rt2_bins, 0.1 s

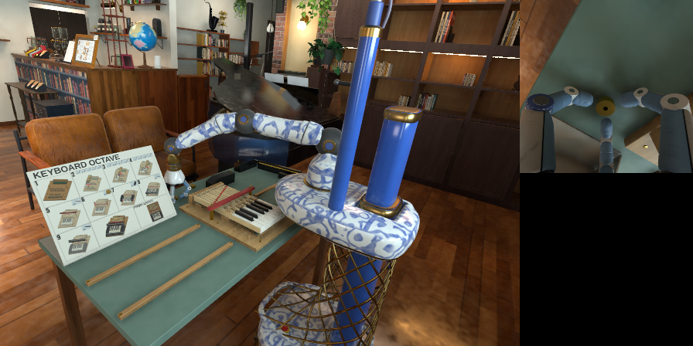R 620 294 6, 1 0 -100, -98 -20 -1, 41, tips 0 -29 133, 24 14 132, -24 14 132. Base. Camera -363 1015 650, 54 -75 -38, -79 -61 8

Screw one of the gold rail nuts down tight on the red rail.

0 128 128 128 128 128 128 180 128 128 128 128 128 128 128 128 128 128 128 128
